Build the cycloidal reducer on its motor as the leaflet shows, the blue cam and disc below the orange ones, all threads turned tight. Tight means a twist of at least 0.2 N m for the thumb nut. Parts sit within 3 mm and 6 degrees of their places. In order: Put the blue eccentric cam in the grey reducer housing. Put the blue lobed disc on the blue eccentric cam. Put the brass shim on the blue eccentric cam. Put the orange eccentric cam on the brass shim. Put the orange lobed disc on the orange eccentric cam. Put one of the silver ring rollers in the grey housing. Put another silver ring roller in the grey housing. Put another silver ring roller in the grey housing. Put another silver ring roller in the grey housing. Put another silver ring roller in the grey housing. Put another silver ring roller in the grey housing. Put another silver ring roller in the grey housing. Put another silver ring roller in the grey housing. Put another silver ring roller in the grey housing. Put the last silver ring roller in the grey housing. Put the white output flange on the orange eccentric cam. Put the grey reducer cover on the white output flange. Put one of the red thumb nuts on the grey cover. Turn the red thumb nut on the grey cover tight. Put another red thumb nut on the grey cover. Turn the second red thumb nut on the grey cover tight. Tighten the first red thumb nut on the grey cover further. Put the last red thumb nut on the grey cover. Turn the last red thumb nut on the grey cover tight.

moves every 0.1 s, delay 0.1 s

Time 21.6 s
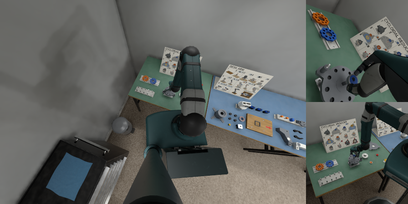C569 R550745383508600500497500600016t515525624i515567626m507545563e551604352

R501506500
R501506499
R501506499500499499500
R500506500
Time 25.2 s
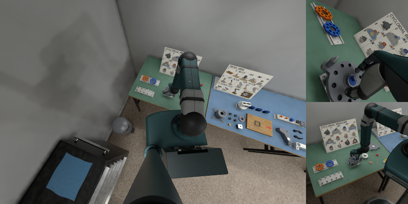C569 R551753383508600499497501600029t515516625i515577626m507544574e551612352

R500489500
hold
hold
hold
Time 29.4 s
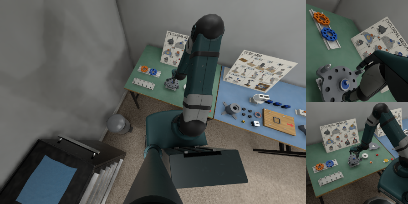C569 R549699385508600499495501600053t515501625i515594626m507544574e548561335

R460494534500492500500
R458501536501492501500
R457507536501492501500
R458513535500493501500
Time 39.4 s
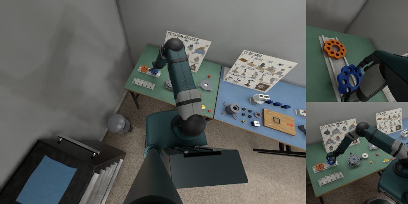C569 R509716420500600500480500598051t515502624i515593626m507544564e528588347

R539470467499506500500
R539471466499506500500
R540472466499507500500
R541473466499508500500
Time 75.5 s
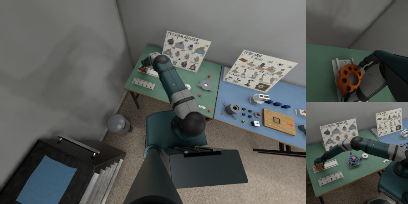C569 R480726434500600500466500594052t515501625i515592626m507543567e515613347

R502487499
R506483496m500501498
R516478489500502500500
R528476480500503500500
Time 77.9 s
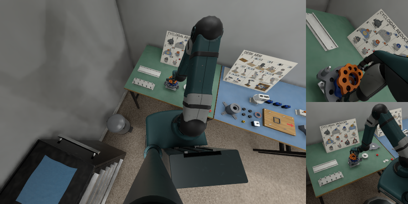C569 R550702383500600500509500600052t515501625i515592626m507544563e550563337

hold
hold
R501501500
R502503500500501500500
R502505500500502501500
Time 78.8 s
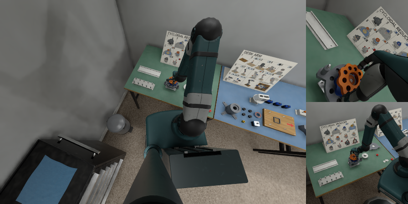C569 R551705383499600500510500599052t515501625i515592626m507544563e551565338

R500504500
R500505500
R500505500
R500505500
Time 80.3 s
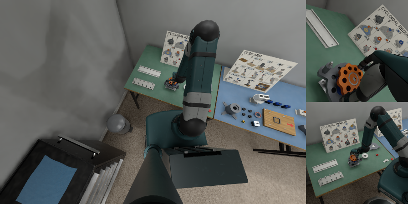C569 R551708383499600500510500599054t515500624i515593625m507545563e551568340

Rt500490499i500510499m500500504
Rt500492499i500508499m500500506
Rm500499507
Rt500499500m500500506
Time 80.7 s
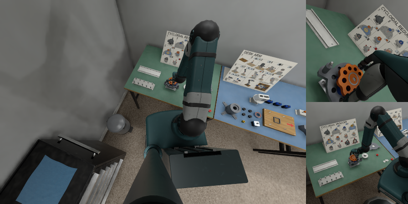C569 R551708383499600500510500599067t515491624i515603625m507544567e551568340

Rm500500505
hold
hold
hold
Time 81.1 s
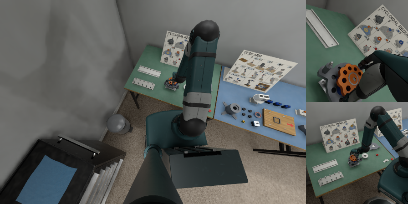C569 R551708383499600500510500599068t515490624i515603624m507544574e551568340

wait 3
R500500499
hold
hold
R500497500
R500493500
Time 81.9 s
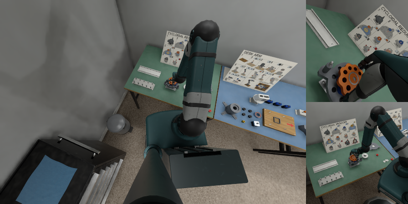C569 R551708383499600500510500599068t515490624i515603624m507544574e551568340

R500487500
R500480500
R500476500
R500475500
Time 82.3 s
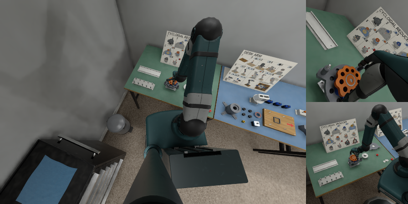C569 R551703383499600500510500599068t515490624i515603624m507544574e551564337

R500482499
R500491500
hold
hold
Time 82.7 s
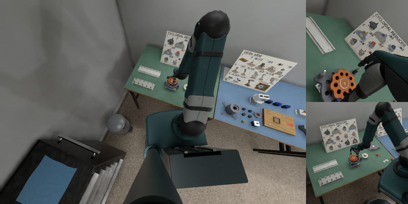C569 R551695383499600500510500599068t515490624i515603624m507544574e550557333

hold
hold
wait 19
Ri502501500m499500504
Rt500499499i504502500m498504522
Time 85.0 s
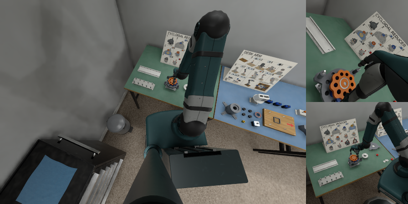C569 R551695383499600500510500599068t515490624i515603624m507544574e550557332

Rt500498499i507502500m498526543
Rt500497499i507502500m501552545
Ri504501500m501552528
Ri502500500m501538508
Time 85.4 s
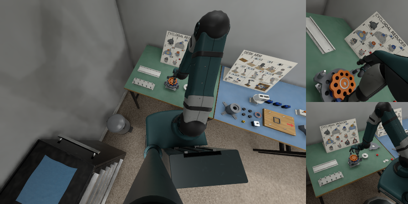C569 R551695383499600500510500599089t515488623i523606624m506579623e550557332

Rm501518500
hold
hold
hold
hold
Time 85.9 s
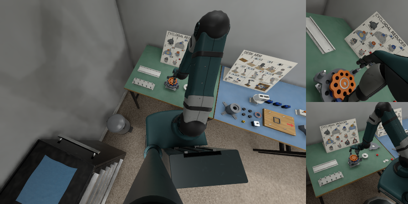C569 R551695383499600500510500599096t515487623i524606624m507606626e550557332

R492500501500498500500t500505502i500497501m500498500
R481499501500495500500t500517502i500485501m500489500
R465499502500491500500i500485501
R451499503500488500500t500511500i500489500m500489500
R443499504500486500500i500490500m500489500
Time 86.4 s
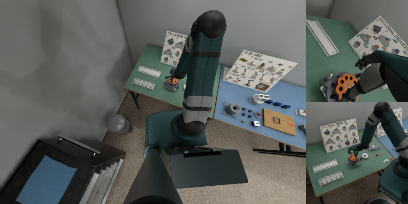C569 R544695383499600500504500600080t515500626i524592626m507597626e546557333

R440500504501485500500t500502498i500489500m500489500
R439504504501485500500t500508500i500489500m500488500
R440510503500486500500t500511500i500489500m500488500
R445520503500488500500t500511500i500488500m500488500
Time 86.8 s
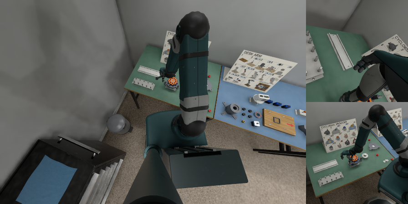C569 R521696385500600500483500599061t515506625i524580626m507584626e533559333

R454529502500490500500t500510500i500487500m500487500
R470530501500494500500t500510500i500488500m500487500
R484523500500497501500t500510500i500494500m500494500
R494513500t500511500i500496500m500494500
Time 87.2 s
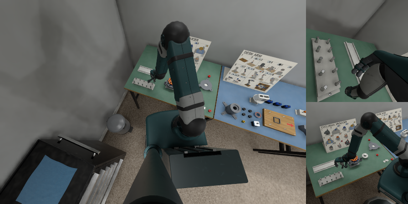C569 R503706386501600499469501595032t515519625i524565626m507568626e523568337

Rt500503499i500497499m500496499
Rt501514496i499492497m499490496
Rt500504499i500498499m500497499
R500501500t501513497i499495499m500495498
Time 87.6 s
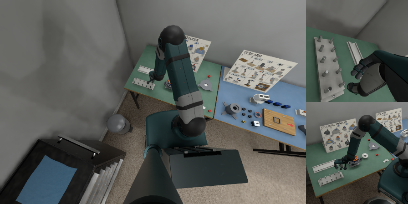C569 R502709386500600500469500595015t515529624i523559625m506560624e521571338

R500506499t502518493i499492497m500493497
R500512498t500498501i500502501m500502501
R500519498t499491504i501507502m500506503
R500524498
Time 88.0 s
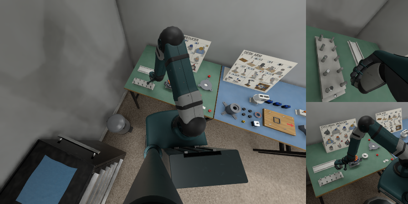C569 R502711386500600500469500595000t516543620i523554623m506554622e521573339

R500523499
R500517499
R500509500
hold
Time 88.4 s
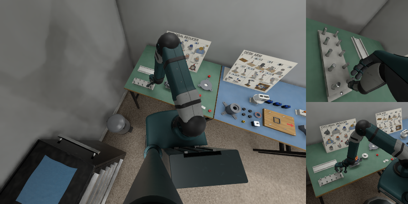C569 R501720385500600500469500595014t515532625i524561625m506561625e520581343

hold
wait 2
Rt500507500i500495500m500495500
hold
Rt500507500i500495500m500494500
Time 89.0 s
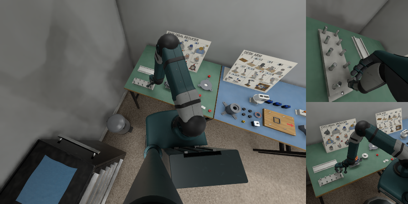C569 R501721385500600500469500595009t515535625i524559625m506559626e519582343

Rt500506500i500495500m500494500
Rt500503499i500498500m500499499
Rt500506498i499498499m500498498
Rt501510496i499497498m500497497
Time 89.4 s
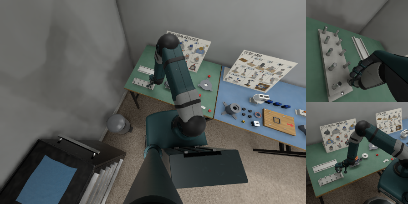C569 R501721385500600500469500595002t515538625i524556626m506556626e519582343

hold
Rt500509497i499495498m500495498
hold
hold
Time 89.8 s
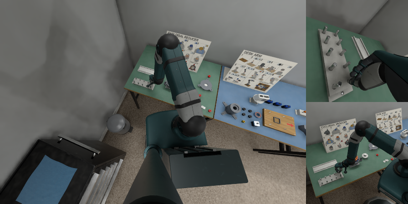C569 R501721385500600500469500595000t516541624i524556625m507556625e519582343

hold
hold
R500496500
R500491500
R501485500
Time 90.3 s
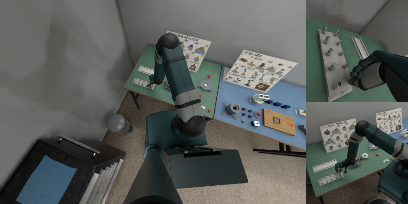C569 R501720385500600500469500595000t516540624i524556625m507556625e520581343

R504479500
R514470502500503500500
R527463504500506500500
R540462507500509500500
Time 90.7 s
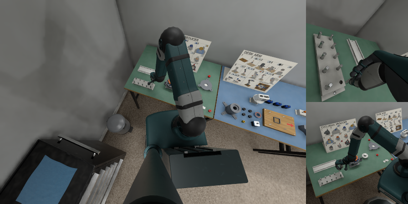C569 R505710386500600500471500596000t516540624i524556625m507556625e522574340

R548466508500511500500
R552469509500512500500
R554471509500512500500
R556475510500513500500
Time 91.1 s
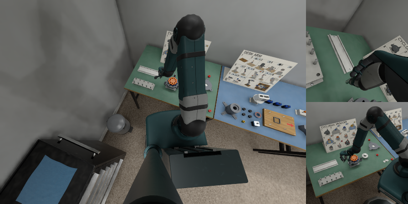C569 R524696389500600501487499599000t516540624i524556625m507556625e534561335

R558481510499513500500
R556491510499512499500
R550501508500510499500
R532511505500507499500
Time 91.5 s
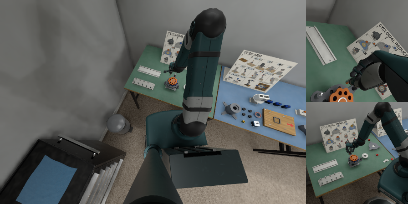C569 R545690393500600500504500600000t516540624i524556625m507556625e545555331

R515516502
R504513500
hold
hold
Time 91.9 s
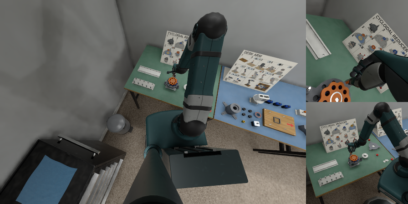C569 R551695393500600500508500600000t516540624i524556625m507556625e550559334

hold
hold
R500503500502500500500
R501505500503501500500
R501506500503501500500
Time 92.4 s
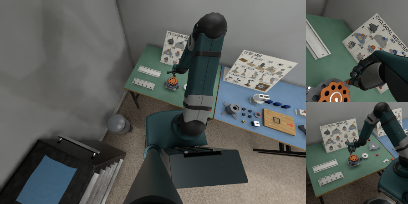C569 R551695394500600501508499600000t516540624i524556625m507556625e550560334

R501506500
R500506500501500500500
R500506500
R500506500
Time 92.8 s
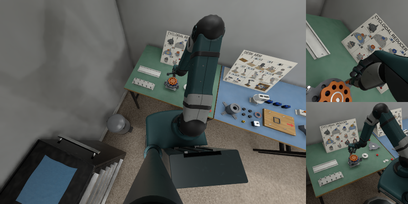C569 R552698394500600504509496600000t516540624i524556625m507556625e550562336

R500506500
R500506500
R500506500
R500506500
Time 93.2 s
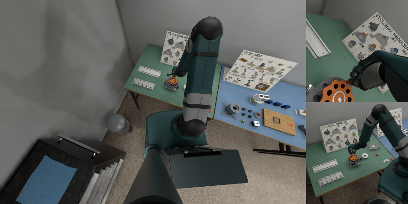C569 R551700394500600504509496600000t516540624i524556625m507556625e551564338

R500505500
R500505499
R500505499
R500505499
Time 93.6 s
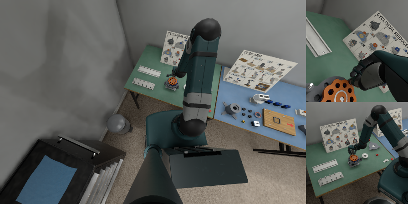C569 R551702394500600504509496600000t516540624i524556625m507556625e551566339

R500504500
R500503500
R500502500
hold
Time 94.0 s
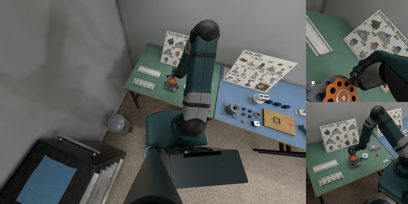C569 R551704394500600504509496600000t516540624i524556625m507556625e551568340

hold
Rt500506498i499496499m499496498
Rt500503499i500498499m500498499
Rt500499500i500501500m500501500
